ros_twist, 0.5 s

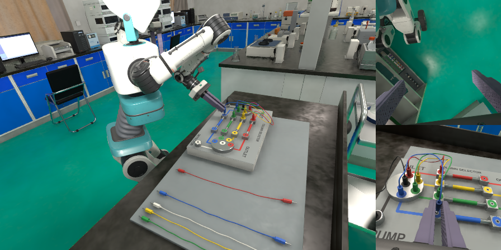R 385 -226 101, 50 -64 -58, -79 -62 0, 11. L 260 320 305, 0 0 -100, 0 100 0, 128. Base. Camera -91 -968 558, 31 79 -52, 91 -41 -8

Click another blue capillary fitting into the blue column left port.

right_twist: {linear: {x: 0.000, y: 0.001, z: -0.023}, angular: {x: 0.01, y: 0.01, z: -0.01}}
right_gripper: {position: 0.000}
left_twist: {linear: {x: 0.000, y: 0.000, z: 0.000}, angular: {x: 0.00, y: 0.00, z: 0.00}}
left_gripper: {position: 0.128}
cmd_vel: {linear: {x: 0.000, y: 0.000}, angular: {z: 0.000}}
